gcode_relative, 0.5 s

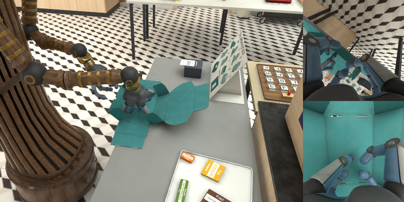R 677 -7 21, 4 38 -92, 73 -64 -23, 14, tips 0 0 178, 34 0 132, 0 34 132, -34 0 132. L 487 60 43, 62 -18 -76, -76 10 -64, 0, tips 0 -19 154, 63 0 168, 0 -34 132, -63 0 168. Base. Camera 967 -992 841, -18 78 -60, 97 23 0

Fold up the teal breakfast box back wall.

T1 G91 G1 X-0.1 Y0.4 Z-0.2 A0.1 B-1.8 C-0.2 S24.9
T2 G91 G1 X3.9 Y32.7 Z18.0 A5.0 B8.2 C-14.1 S0.3
T2 M100 (index) 8.4 0.0 4.5
T2 M100 (ring) -9.0 0.5 4.5
